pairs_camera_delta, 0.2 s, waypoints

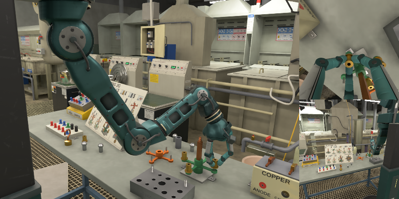R 233 221 854, -1 97 23, -95 -8 29, 13, tips 0 -15 152, 13 8 152, -13 7 151. Base. Camera 491, 1 -97 -24

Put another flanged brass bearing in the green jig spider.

position x=+0 y=+6 z=+1 grip=-13 thumb thumb_x=+0 thumb_y=+13 thumb_z=-7 index index_x=-16 index_y=-11 index_z=-10 middle middle_x=+15 middle_y=-10 middle_z=-9 | base forward=+0 left=+0 turn_left=+0.0
